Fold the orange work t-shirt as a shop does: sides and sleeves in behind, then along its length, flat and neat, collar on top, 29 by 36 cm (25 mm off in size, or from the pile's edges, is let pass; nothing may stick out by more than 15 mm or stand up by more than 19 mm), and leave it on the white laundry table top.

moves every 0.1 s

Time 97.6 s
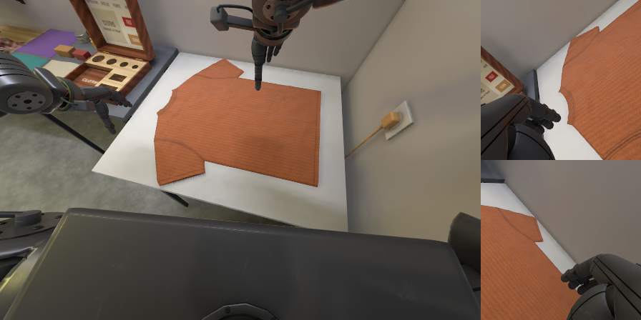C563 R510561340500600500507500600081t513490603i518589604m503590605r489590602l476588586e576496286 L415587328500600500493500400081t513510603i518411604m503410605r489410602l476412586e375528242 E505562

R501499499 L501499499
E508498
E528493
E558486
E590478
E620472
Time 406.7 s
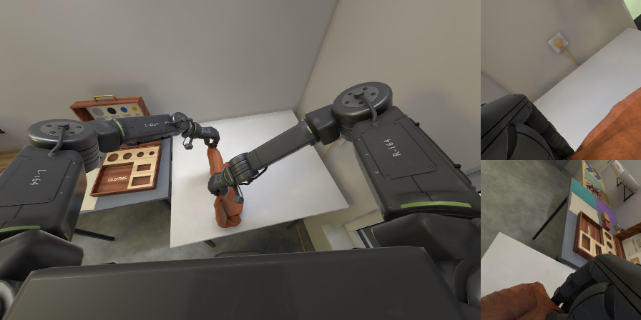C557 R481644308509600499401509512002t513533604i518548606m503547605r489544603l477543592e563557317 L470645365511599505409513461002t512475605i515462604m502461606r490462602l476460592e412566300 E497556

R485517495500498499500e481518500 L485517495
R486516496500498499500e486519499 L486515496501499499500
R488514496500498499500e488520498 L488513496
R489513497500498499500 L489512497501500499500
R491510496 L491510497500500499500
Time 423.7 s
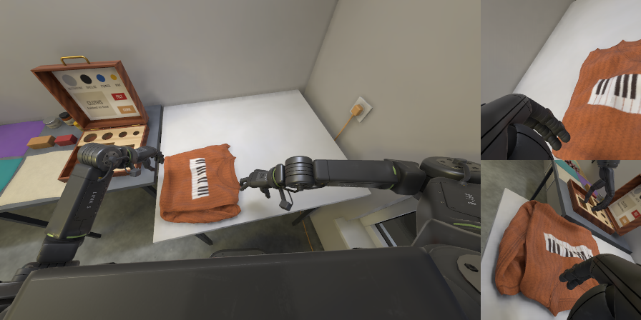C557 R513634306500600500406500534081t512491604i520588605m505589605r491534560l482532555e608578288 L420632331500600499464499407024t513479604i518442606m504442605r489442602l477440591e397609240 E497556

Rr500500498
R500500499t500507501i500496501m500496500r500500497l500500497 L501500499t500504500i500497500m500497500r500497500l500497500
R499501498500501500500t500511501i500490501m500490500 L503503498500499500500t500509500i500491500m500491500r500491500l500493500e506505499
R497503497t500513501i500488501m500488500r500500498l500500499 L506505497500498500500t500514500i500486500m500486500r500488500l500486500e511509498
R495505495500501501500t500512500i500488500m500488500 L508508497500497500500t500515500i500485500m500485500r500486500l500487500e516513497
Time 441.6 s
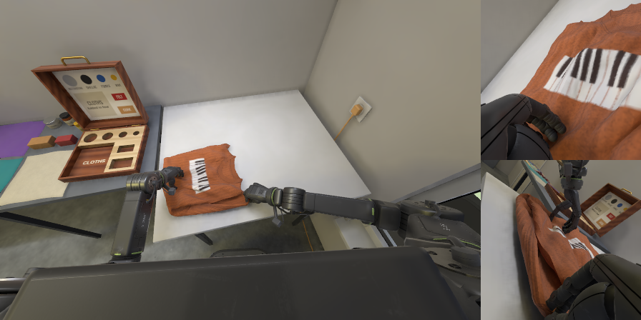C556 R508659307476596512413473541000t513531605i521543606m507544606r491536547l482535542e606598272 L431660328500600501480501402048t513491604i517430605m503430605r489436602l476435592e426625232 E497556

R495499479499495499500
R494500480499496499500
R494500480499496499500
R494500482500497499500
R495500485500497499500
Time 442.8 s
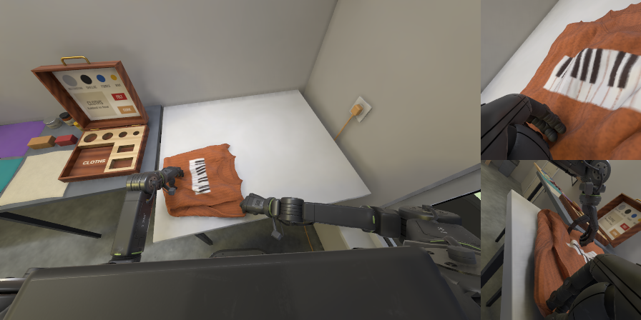C556 R505659297477597509410475535000t513531605i521543606m506544606r492536547l482535543e606599270 L431660328500600501480501402048t513491604i517430605m503430605r489436602l476435592e426625232 E497556

Rt500491499i500514500m499513499r500499504l501499504
Rt500489500i500513499m500514500r500498507l501498506
Rt500489500i499511499
Rt500495500i499505499m500504500l500499502
Ri500502500l500500501
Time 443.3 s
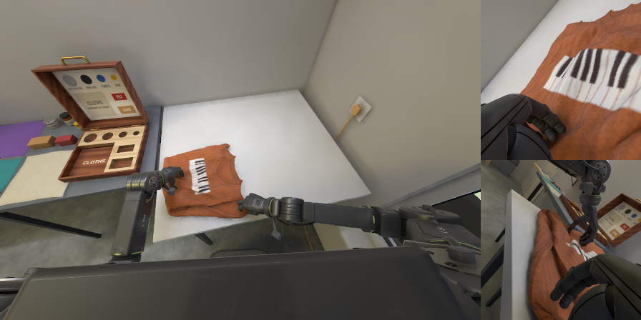C556 R505659297477597509410475535025t513521604i520558605m505558605r492534555l482533549e606599270 L431660328500600501480501402048t513491604i517430605m503430605r489436602l476435592e426625232 E497556

hold
hold
R500494499500500499500i500499500 L499499498
R501487500499499498500 L499493498499501500500t500496500i500504500m500503500
R501481500 L499486499499502500500t500490499i500506499m500504500
R501477500499499498500 L500480500500503500500t501485498i500509499m500506500r500501500l500501500
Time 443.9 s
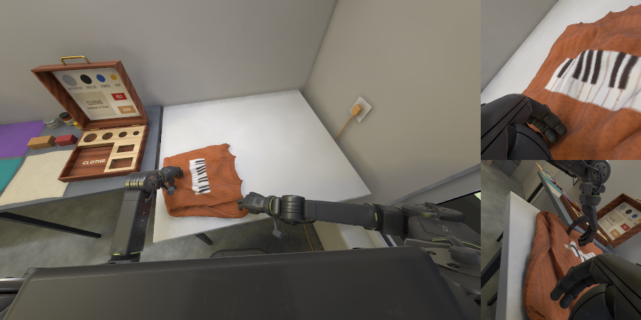C557 R506655297478597509409477535026t513520604i520558605m505559605r492534555l482533550e607597271 L431659328500600500480500402042t513487604i517433605m503433605r489436602l476435592e426625232 E497556

R501476499499499498500 L501477501500504500500t501486498i500508499m500506500r500503500l500503500
R501476499499499498500 L502477501500504500500t500506501i500498501m500499501r500496500l500496500
R500480500499499497500 L502480501500504500500i500495501
R500487500499499498500 L501487500500503500500m500496500
L501493500500502500500
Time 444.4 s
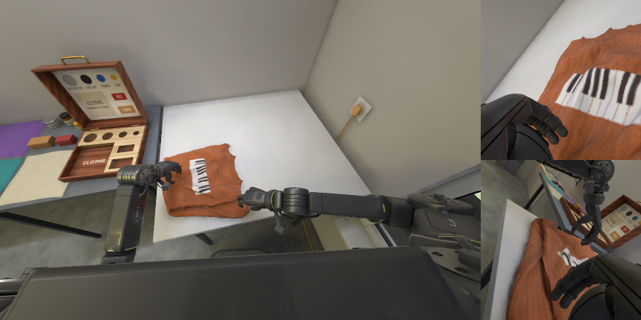C557 R506646297481598507408480534026t513520604i520558605m505559605r492534555l482533550e608593275 L432650328500600500474500403040t513486605i518434606m503434606r489433602l476432592e423625235 E497556

R500498499
hold
hold
R500500499 B502506504
B507519514
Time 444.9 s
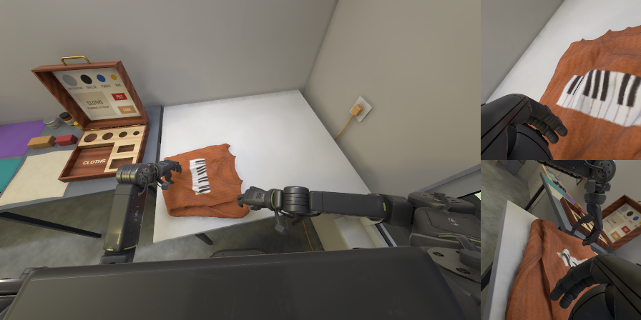C557 R506646297481598507408480534026t513520604i520558605m505559605r492534555l482533550e607593275 L432649329500600500473500404042t513488605i518434606m503433605r489433602l476431592e422624235 E497556

B512533525
B515541531
B515540529
B512529521
B505513510
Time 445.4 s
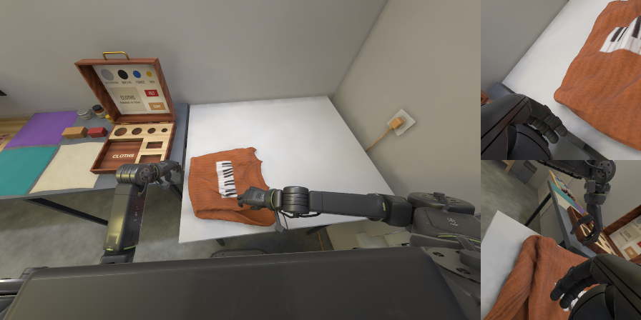C557 R508646297482598506408481534026t513520604i520558605m505559605r492534555l482533550e611593274 L433650328501600499473500404042t513488605i517434606m503433605r489433602l476431592e426624234 E497556

hold
hold
hold
hold
hold
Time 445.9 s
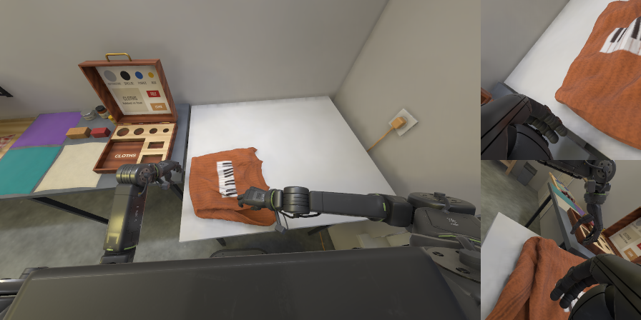C557 R506646297481598507408480534026t513520604i520558605m505559605r492534555l482533550e607593275 L432649329500600500474500404042t513488605i517434606m503433605r489433602l476431592e422624235 E497556

hold
hold
hold
hold
hold
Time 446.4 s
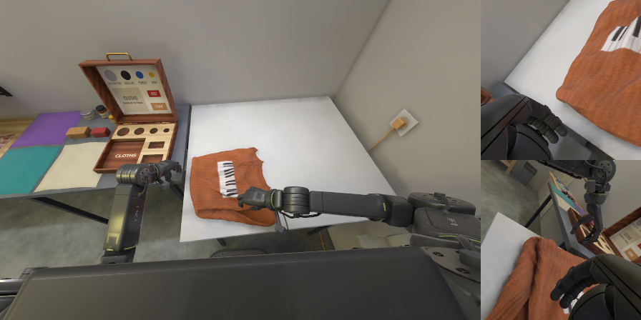C557 R506646297481598507408480534026t513520604i520558605m505559605r492534555l482533550e608593275 L432649329500600500473500404042t513488605i517434606m503433605r489433602l476431592e423624235 E497556

hold
Rt500499501i500502501
Rt500493501i500509502m500505501r500499504l500500501
Rt500482501i499520501m499515502r499501521l501498512
Rt500474499i498523499m499525501r497522542l499508532
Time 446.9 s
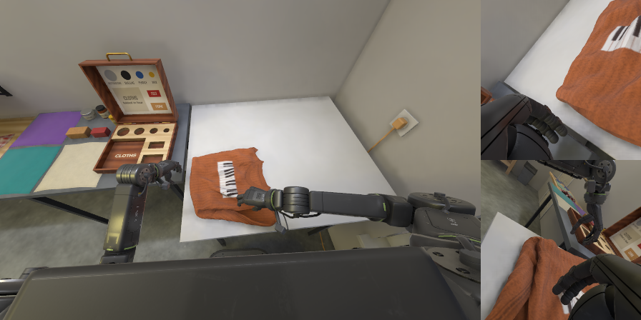C557 R506646297481598507408480534048t513509606i520572607m505568607r491532568l483531557e608593275 L432650329500600500473500404042t513488605i517434606m503433605r489433602l476431592e423624235 E497556

Rt500476498i498521497m498525499r498548542l495535539
Rr499549526l493553525
Ri499507499m499508499r500536506
Rr500517498l499523495
Rr500509498l500508496
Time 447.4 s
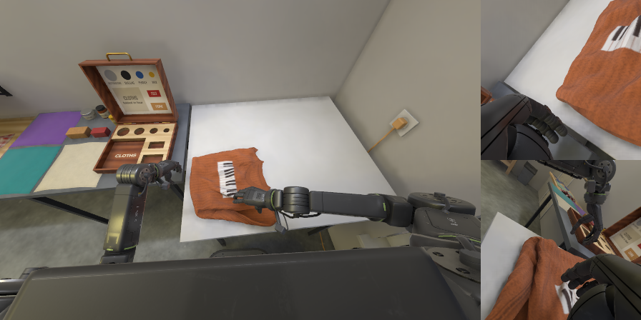C557 R506646297481598507408480534081t513490603i518589604m503589605r489587603l477583589e608593275 L432650329500600500473500404042t513488605i517434606m503433605r489433602l476431592e423624235 E497556

R498499500t500505501i500490501m500494500r500496499l500493503 L500499499500501500500
R493497500500499499500t500510501i500484501m500488500r500488500l500489504 L501497500500503500500
R488494502499498498500t500514501i500486501m500488500r500488500l500489503 L502495501501506500500
R484493503499498497500t500513500i500488500m500488500r500488500l500496501 L503494502501508500500
R481492503499498496500t500511500i500495500m500488500r500489500l500496500 L503493502501509500500
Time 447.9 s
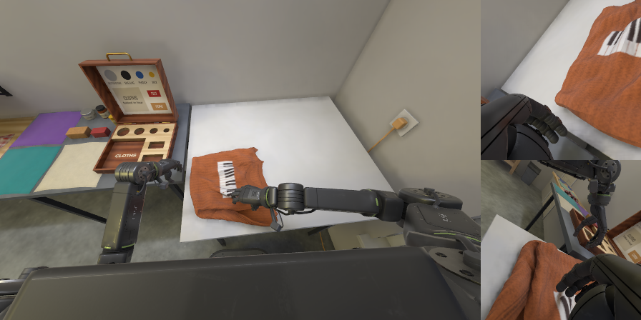C557 R502644298484599505407483532055t513505605i518571605m503574605r490573602l477572592e605594278 L433648329500600500467500406042t513488605i517434606m503433605r489433602l476431592e422624236 E497556

R480492504499498496500t500505500i500496500m500493500r500495500 L504493502501511499500e485494507
R478491504499497496500t500505500i500497500m500495500r500496500 L504492503501512499500e478491508
R476491505499497496500t500502500i500498500m500500499r500498500 L505492504501512499500e476489510
R474492505499496495500t500507500i500496500m500498500 L505493504501513499500e478489511
R473493505499496495500t500499500i500499500m500499500 L506494505501514499500e477487512
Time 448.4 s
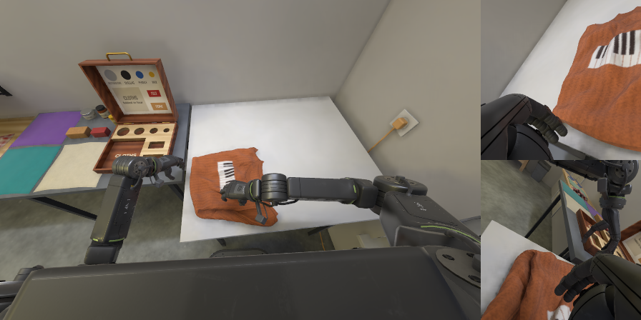C557 R492641300490599503405490528042t513512605i518566605m503568605r490568602l477569592e595596287 L435645331501600502450502413042t513488605i517434606m503433605r489433602l476431592e414620240 E497556

R472494505499496495500t500505500i500497500m500497500 L506495505501514499500e479487513
R471495505499496495500t500499500i500501500m500499500e466494529 L508495505502515499500e485489513
R471497506499496495500e465490530 L508496506502515498500e488490514
R471498506499496495500t500499500i500501500e464487529 L509496507502516497500e486488515
R471499506499496495500e464485527 L508497507502515497500e486488516
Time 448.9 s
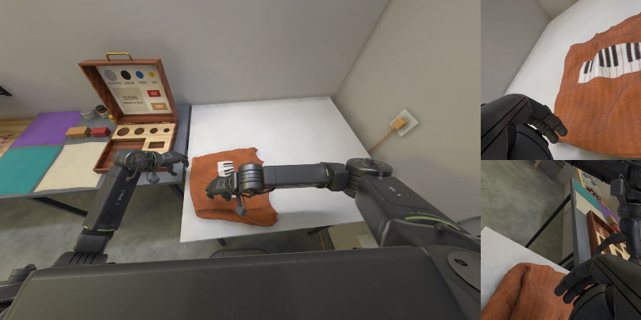C557 R480640303498600501402498522042t513512605i518567605m503567605r490567602l477569592e580594299 L438644334504600503432505427042t513488605i517434606m503433605r489433602l476431592e407615245 E497556

R472500506499496495500e463485524 L509497507502515497500e488488517
R472500506499496495500e463484522 L509497507502515497500e489488518
R473500506499496495500e463482520 L509497508502515497500e492489519
R474500506499496495500e464483517 L509497508502515497500e494490520
R474501506499496495500e465487513 L510497508502514498500e495489520
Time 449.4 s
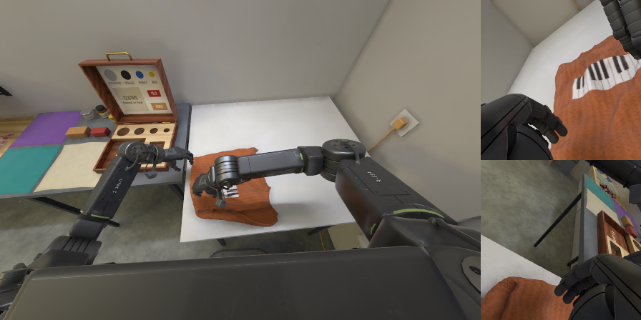C557 R468640305506600499402506516042t513512605i518567605m503567605r490567602l477569592e564587308 L442643338509599505418510444042t513488605i517434606m503433605r489433602l476431592e402610252 E497556

R475501505499497496500e467491508 L510498508502513498500e496490520
R477502505500497496500e470494505 L510498508502513498500e498491519
R480502505500497496500 L509499507502512498500e500492518
R481502504500497497500 L508498506501511498500e500492517
R483502503500497497500 L508499506501509498500e501493516
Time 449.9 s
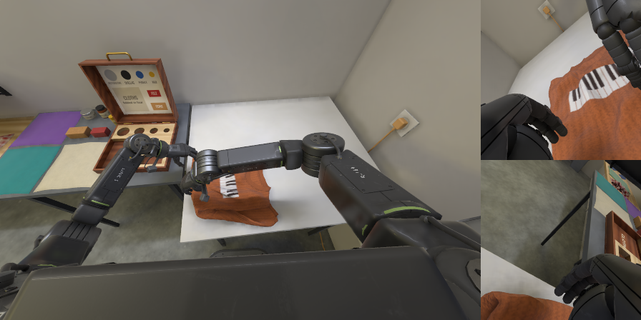C557 R459642308513599499401513511042t513512605i518567605m503567605r490567602l477569592e551584310 L446642341513599505409513460042t513488605i517434606m503433605r489433602l476431592e401606260 E497556

R486502503500498498500 L507498505501508498500e501493515
R490502502500499498500 L506499504501506499500e501495511
hold
L502499500
hold
hold
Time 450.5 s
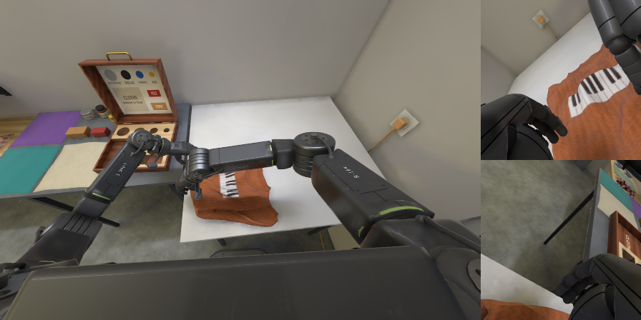C557 R455642308515599499402515510042t513512605i518567605m503567605r490567602l477569592e545584310 L448642343514599505407515466042t513488605i517434606m503433605r489433602l476431592e401604264 E497556

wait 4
R501502499t500497500i500502500m500503500r500502500l500502500 L500502499500501500500
R499506499 L500506499
R498510499500499501500i500502500m500502500 L499509499
R497512499t500499500 L499512499500501501500
R497513499500500502500 L498514499
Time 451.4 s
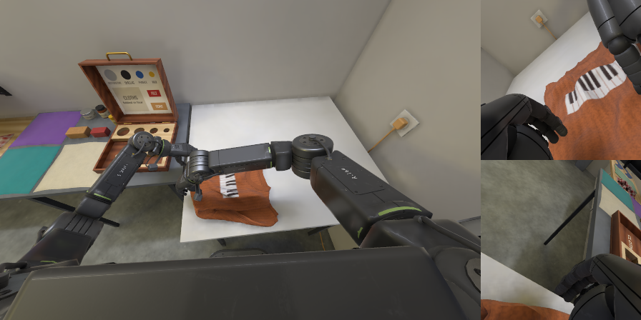C557 R454645308514599499401514509047t513510605i518569605m503569605r490569602l477571592e545585309 L447645343514599505407515467042t513488605i517434606m503433605r489433602l476431592e402605264 E497556

R497515499 L499515499500502501500
R498516499500500502500 L499516499
R499517499 L500516499
R500516499 L500516499500501500500
R500516499 L501515499
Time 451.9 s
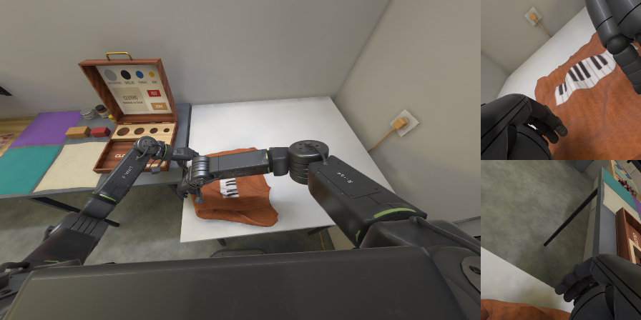C557 R453652308512599498401512509047t513509605i518569605m503569605r490569602l477571592e544589307 L446652343514599504406514469042t513488605i517434606m503433605r489433602l476431592e403606264 E497556

R501515498 L501515499
R501514499 L501514499
R501512499 L501512499
R501510499e498501499 L501509499
R501506499 L501505499
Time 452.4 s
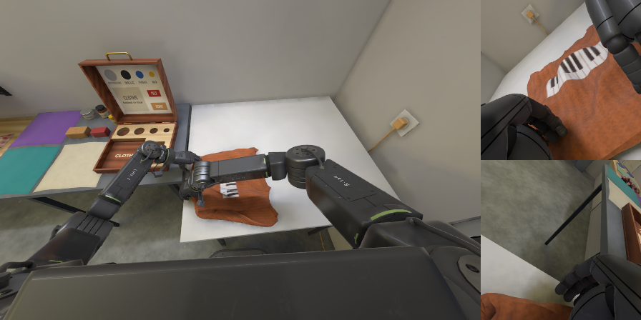C557 R453658308512599498401512509047t513509605i518569605m503569605r490569602l477571592e542591306 L446658343514599504406514470042t513488605i517434606m503433605r489433602l476431592e405608264 E497556

hold
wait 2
L501500499
R501500499
R501501499 L501501499
L501502499
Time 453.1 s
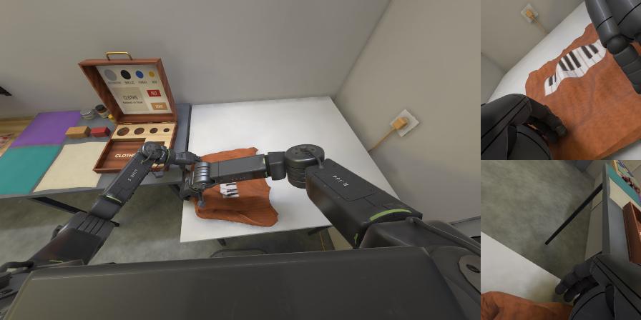C557 R453659308512599498401512509047t513509605i518569605m503569605r490569602l477571592e542591306 L446659343514599504406514470042t513488605i517434606m503433605r489433602l476431592e406608264 E497556

L501502499
R501500499 L501502499
L501502499
R501501499
hold
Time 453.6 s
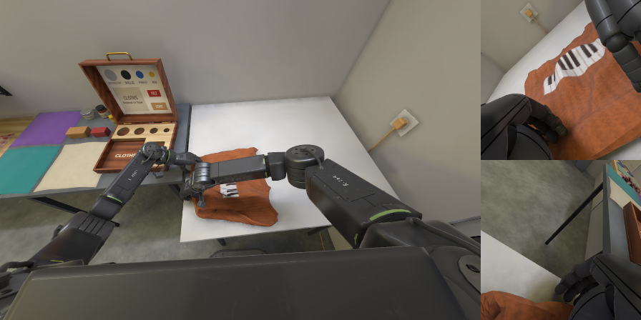C557 R453660309512599498401512509047t513509605i518569605m503569605r490569602l477571592e542591306 L446660343513599504406514470042t513488605i517434606m503433605r489433602l476431592e406608265 E497556

L501501499
Lm500501501
R501501499
Lt499501500m500501500
hold
hold
Rt500501500
hold
Ri500501500
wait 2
Rt500501499
R502500500500502500500t500505500i500495500m500495500r500495500l500496500 L502501500t500495500i500505500m500505500r500505500l500504500
R503500501500506499500 L503501500501500499500
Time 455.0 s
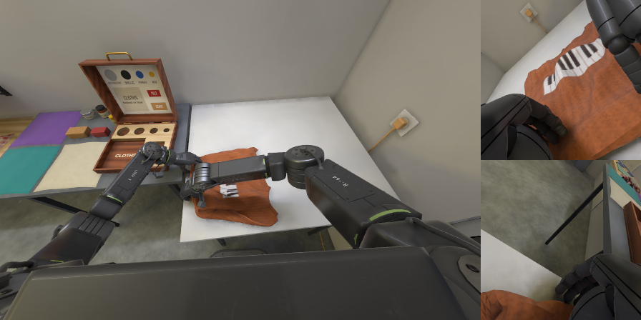C557 R453660308512599498401512510045t512510604i517569605m503568605r490568602l477570592e542591306 L446660343513599504406514470041t513488605i517435606m503435605r489434602l476432592e406608265 E497556

R504500501500507498500t500505500m500495500r500495500 L504501501501500498500i500506500m500505500r500505500l500504500
R504500501500506497500t500504500i500495500m500495500r500495500l500497500 L505501500501500497500t500495500i500506500m500505500r500505500l500504500
R504500500500503497500t500504500i500495500m500495500r500495500l500496500 L504501500501500496500i500506500m500505500r500505500l501504500
R504500499500501497500t500504500i500495500m500495500r500495500 L504501500502500496500t500495500i500506500m500505500r500505500l501504500
R504500499500500496500t500504500i500495500m500495500r500495500l500496500 L503502500502500495500t500495500i500506500m500505500r500505500l500505500
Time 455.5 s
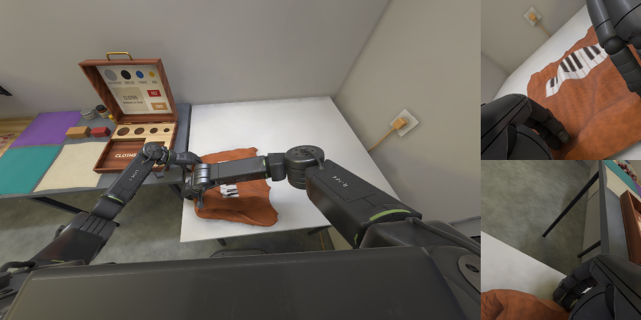C557 R455660309516599497403516517031t512517604i517561605m503560605r490560602l477564592e542592306 L448660343517598506406518470028t513483605i517444606m503443605r489442602l477439592e407609265 E497556

R504500499500500496500t500504500i500495500m500495500r500495500l500496500 L503502500502500494500t500495500i500506500m500505500r500505500
R503500499499500495500t500504500i500495500m500495500r500495500l500496500 L503502500502500493500t500495500i500507500m500505500r500505500l500505500
R503500499499500495500t500504500i500495500m500495500r500495500l500495500 L503502499503500492500t500494500i500507500m500505500r500505500l500505500
R503500499499500493500t500505500i500495500m500495500r500495500l500495500 L503503499503500491500t500494500i500507500m500505500r500505500l500506500
R503500500499500492500t500505500i500495500m500495500r500495500l501494500e489499498 L503503499503500490500t500494500i500507499m500505500r500505500l500506500
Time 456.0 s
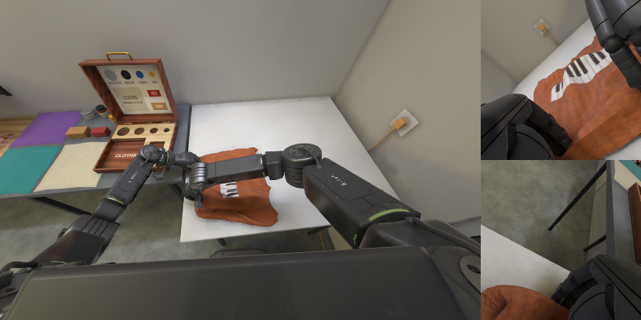C557 R456660309523597496404523516018t512522605i517553605m504553605r490553602l476557592e540590306 L448660344527596509409528470013t513477605i518453606m503450606r489449602l477446592e408610264 E497556

R503500499498500491500t500505500i500495500m500495500r500494500l501494500 L503503499503500491500t500494500i500508499m500506500r500506500l500506500
R502500499498500492500t500505500i500495500m500495500r500494500l500494500e489504495 Lt500494500i500508498m500506500r500506500l500506500
R502500499499500494500t500505500i500495500m500495500r500494500l500494500 Lt500494500m500506500r500506500l500506500
Rt500506500i500494500m500494500r500494499l500494500 Li500503499m500507499r500506500l501506500
Rt500506500i500494500m500494500r500493499l500494500 Lt500497499m500506499r500506499l501506500
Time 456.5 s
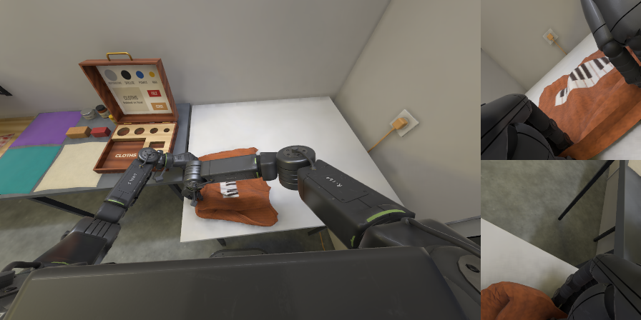C557 R457660309533594495407533516006t512527605i518546606m503546606r489545603l477548592e536591305 L449660344534593512411536471004t513472606i518457606m503456607r489457603l476456592e409611263 E497556

Rt501507500i500493499m500494500r500494499l500494499 Lt501490497i499507497m500505497
Rt501509499i500493498m500493499r500495500l500494499 Lt501483494i498511495m501506496
Rt501509497i500495498m500496498 Lt502479493i498513495m501507496
Rt502517495i499491497m501494497
Rt503524492i498488495m501492496 Lt502480493
